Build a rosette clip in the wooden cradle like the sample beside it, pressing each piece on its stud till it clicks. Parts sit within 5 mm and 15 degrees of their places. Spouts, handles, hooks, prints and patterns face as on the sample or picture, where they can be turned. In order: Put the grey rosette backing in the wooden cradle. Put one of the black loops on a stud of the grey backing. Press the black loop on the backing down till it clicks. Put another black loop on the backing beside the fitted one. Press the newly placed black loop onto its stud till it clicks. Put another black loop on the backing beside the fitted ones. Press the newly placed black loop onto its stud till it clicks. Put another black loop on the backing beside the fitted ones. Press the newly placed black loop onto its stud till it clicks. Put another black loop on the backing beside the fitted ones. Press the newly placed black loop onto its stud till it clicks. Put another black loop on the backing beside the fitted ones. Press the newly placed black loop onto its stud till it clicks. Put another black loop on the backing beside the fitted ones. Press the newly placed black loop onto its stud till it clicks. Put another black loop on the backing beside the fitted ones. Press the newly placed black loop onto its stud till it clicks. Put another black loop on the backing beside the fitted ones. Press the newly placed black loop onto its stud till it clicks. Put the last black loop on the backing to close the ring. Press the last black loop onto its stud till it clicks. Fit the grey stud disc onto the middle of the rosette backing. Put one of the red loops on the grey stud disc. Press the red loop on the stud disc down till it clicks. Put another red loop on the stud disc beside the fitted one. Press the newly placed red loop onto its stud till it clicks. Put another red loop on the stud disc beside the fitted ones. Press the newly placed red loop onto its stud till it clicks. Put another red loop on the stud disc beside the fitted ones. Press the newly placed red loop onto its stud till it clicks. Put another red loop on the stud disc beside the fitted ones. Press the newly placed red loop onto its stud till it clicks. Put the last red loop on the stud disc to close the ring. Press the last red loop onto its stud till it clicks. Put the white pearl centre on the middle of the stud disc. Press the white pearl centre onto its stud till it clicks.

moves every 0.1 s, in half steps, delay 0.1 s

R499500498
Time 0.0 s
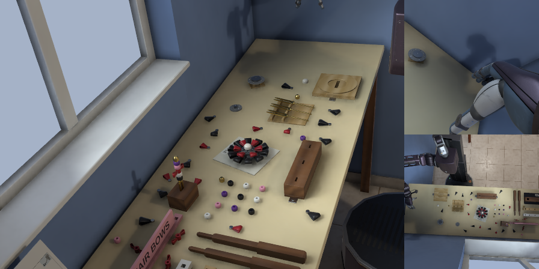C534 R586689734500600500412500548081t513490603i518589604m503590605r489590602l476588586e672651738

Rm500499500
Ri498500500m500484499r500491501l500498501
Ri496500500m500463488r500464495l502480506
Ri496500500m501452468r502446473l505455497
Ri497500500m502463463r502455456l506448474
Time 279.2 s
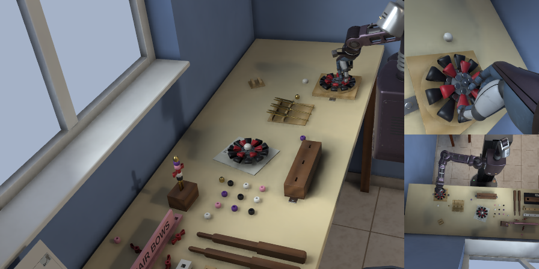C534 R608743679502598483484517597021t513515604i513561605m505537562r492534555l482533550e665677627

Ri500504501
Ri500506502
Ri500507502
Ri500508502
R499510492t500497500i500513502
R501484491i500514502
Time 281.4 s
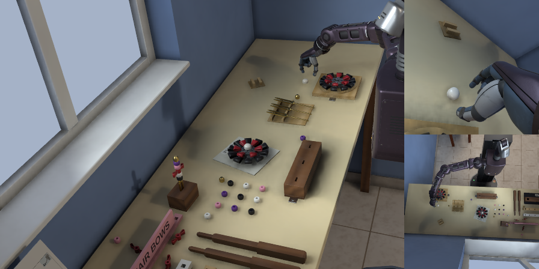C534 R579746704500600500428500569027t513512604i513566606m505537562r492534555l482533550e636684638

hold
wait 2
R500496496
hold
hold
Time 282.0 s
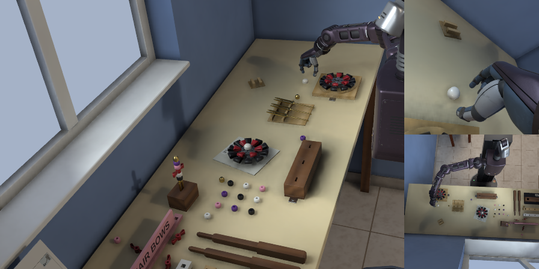C534 R579747704500600500428500569027t513512604i513566606m505537562r492534555l482533550e636684638

hold
R484510491503500501500t500504500i500495500
R471522485503500503500
R474530486503500503500t500504500i500494500
R488528492t500504500i500494500
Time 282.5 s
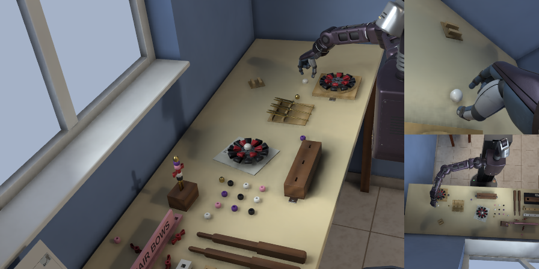C534 R577748703499600501428499569023t513514604i513563606m505537562r492534555l482533550e635684638

R499520496t500504500i500494500e490502502
R501512497t500504500i500494500
R499504498t499504500i500493500
Rt499504500i500493500
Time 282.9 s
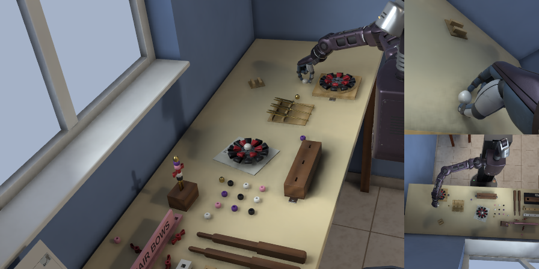C534 R576753703498600502428498569015t513519605i513556606m505537562r492534555l482533550e633685638

Rt499505500
Rt500504499i500495498m500500499l500500499
Rt501505499i501495498m500500497r500500498l500500498
hold
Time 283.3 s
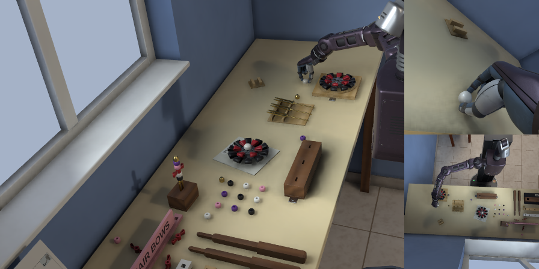C534 R575753703498600502428498569012t512520605i513553606m505537562r492534555l482533550e633685638

Rm500500497r500500497l500500498
R499490496m500500498l500500498
R499474496
R507452491500496500500
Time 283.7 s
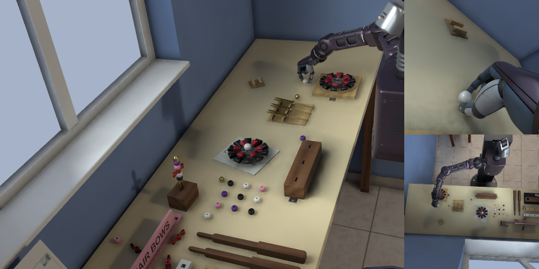C534 R576753703498600502428498569013t513520605i513553606m505537559r492534553l482533548e633685638

R523436481500490500500m500500499r500501499
R547436467499482498500
R571452450499478498500
R586472438497476499500
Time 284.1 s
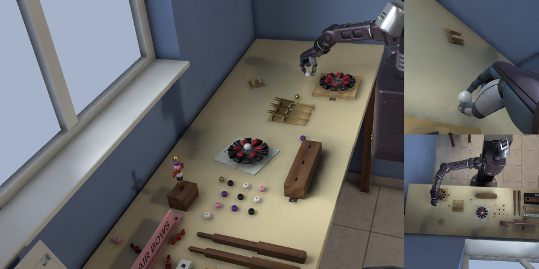C534 R580743700499600502424498565013t513520605i513553606m505537558r492534552l482533547e642681637

R592486433497478499500
R586494438497480499500e585486459
R570498448497482499500e566494465
R544500464497488499500e542502476
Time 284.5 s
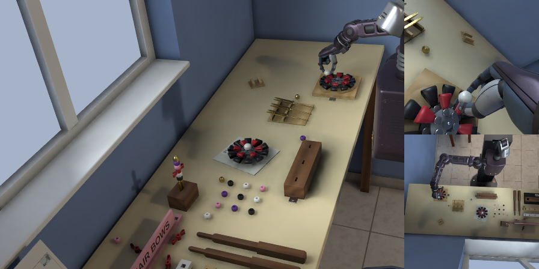C534 R594739690499600501416499555013t513520605i513553606m505537558r492535551l482533547e660677630

R521502481e518500487
R504502492499498498500
hold
hold
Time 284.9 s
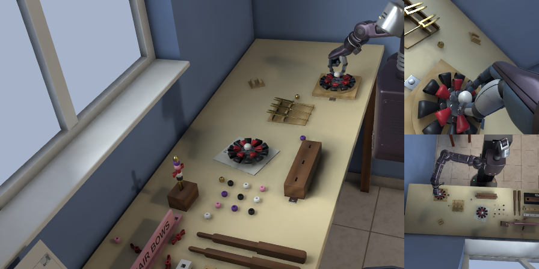C534 R603739684500600500413500549013t513520605i513553606m505537558r492535551l482533547e666677626

R499498498
hold
R500504500501500502500
R502512499501500504500
R503518501501500504500
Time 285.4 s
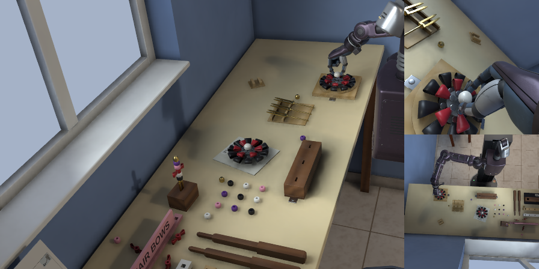C534 R603740684500600500413499548013t513520605i513553606m505537558r492535551l482533547e666677626

R502516499
R497510499503500501500
R497506497
hold
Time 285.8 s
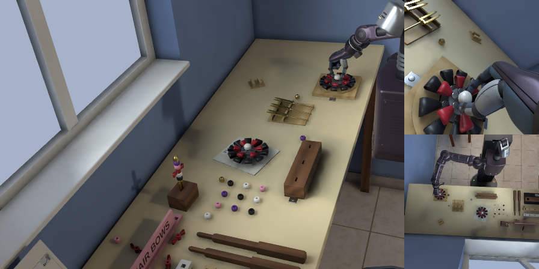C534 R603742684498600501412498548013t513520605i513553606m505537558r492535551l482533547e666678626

R499500498
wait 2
Rt500502499i500498499
Rt499500500i500499500
Rt500498500i500502500
Rt500496500i500504500
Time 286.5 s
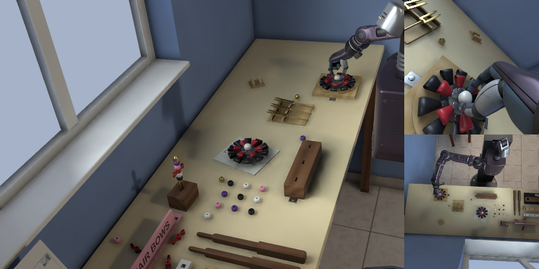C534 R603743684498600502413497548014t513519605i513553606m505537558r492535551l482533547e666678626

Rt500494500i500510500m500500501r500500501l500500501
Rt500496500i500508500m500499503r500500502
Rt500501500r500499502l500499502
Ri500501500m500500503r500499502l500500501
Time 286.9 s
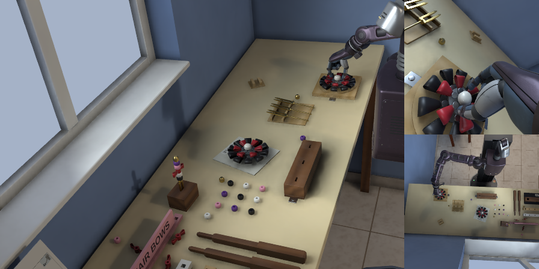C534 R603743684498600502413497548023t513514605i513562606m505537560r492534553l482533548e666678626

R499492498r500500502l500500501
R499478498r500500502l500500501
R504464494496500495500m500500501
R512458487490500485500l500500501
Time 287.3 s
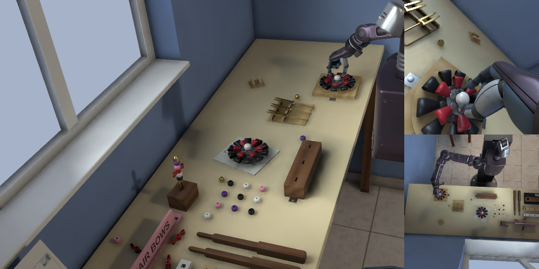C534 R603740684498600501413497548020t513517605i513562606m505537562r492534555l482533549e666677626

R520468484486500475500
R520488486485500471500
R514506491487500477500
R504520494493500488500
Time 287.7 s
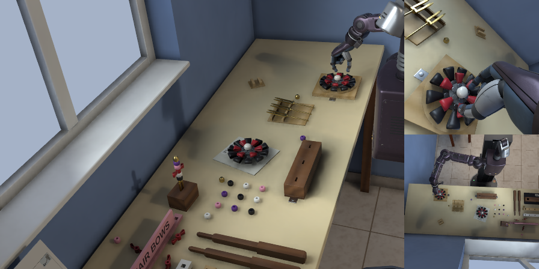C534 R607735682511599494413513548020t513517605i513562606m505537562r492534555l482533550e666676626

R501524497
R497528499
R497524499
R497528499
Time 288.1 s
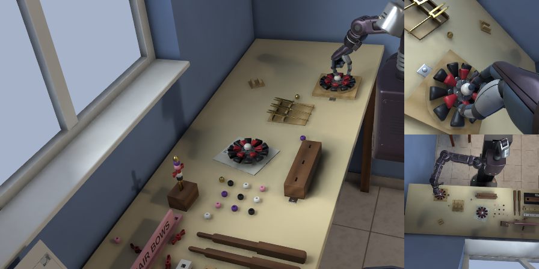C534 R607739682515598492414518548019t513517605i513560605m505537562r492534555l482533550e664676627

R499530498i499503500
hold
Ri499507502
R507524497i499509503
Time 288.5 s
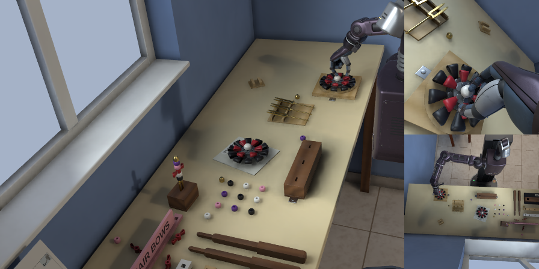C534 R606740682514599492414516548017t513517605i513556603m505537562r492534555l482533550e663676628

Ri500510503
Ri500511503
R506520498t500494500i500518502
R507496495t500486500i500530501
